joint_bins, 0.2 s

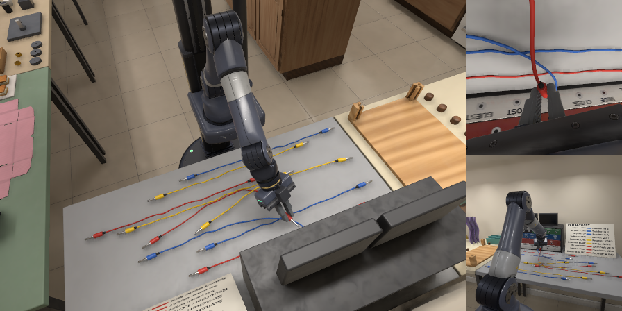R joints 4 36 86 31 29 -48, 639 17 70, 54 22 -82, -36 93 1, 13. Torso joints 387. Base. Camera 927 -212 886, -56 16 -82, 36 93 -6

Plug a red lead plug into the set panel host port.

127 134 124 100 114 178 0 128 128 128 128
